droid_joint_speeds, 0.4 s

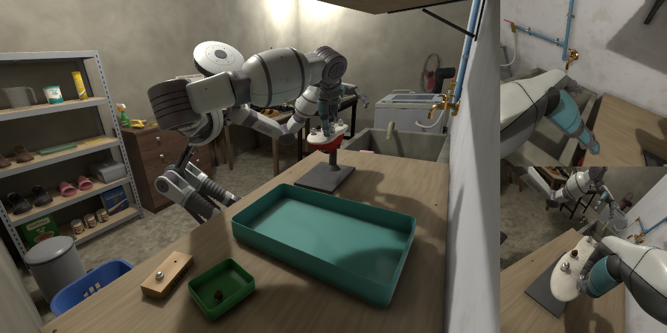R joints -15 114 64 103 132 -70 -46, 667 -302 223, 1 0 -100, 23 97 0, 3, tips 21 41 153, 24 74 155, 9 54 88. L joints 81 33 -7 113 55 -89 61, 796 208 222, 19 -71 -68, -97 -23 -3, 119, tips 21 13 152, 30 -130 154, 6 -130 154. Torso joints 288. Camera 648 -1240 467, -27 89 -37, 96 25 -8

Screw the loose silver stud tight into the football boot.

[0.30, -0.16, -0.21, 0.37, -0.73, 0.40, 1.45, 1.00, 0.000, 0.000, 0.000, 0.002, -0.003, -0.001, 0.000, 0.000, -0.009, 0.00, 0.00, 0.00, 0.00, 0.00, 0.00, 0.00, 0.00, 0.000, 0.000, 0.000, 0.000, 0.000, 0.000, 0.000, 0.000, 0.000, 0.001]
